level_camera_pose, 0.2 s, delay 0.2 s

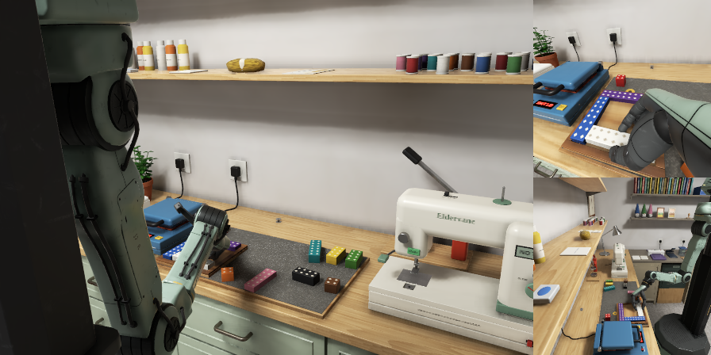R -231 590 1157, -57 78 25, 51 10 85, 16, tips 20 31 149, 20 78 150, 8 54 76, -13 52 68. Base. Camera 632, -1 29 96, 100 4 0
R442647539443578525551510585016t500500500i500500500m500500500r500500500 B500500500

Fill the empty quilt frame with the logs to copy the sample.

R442647538443578526551510585019t500498500i500502500m500499500r500499500
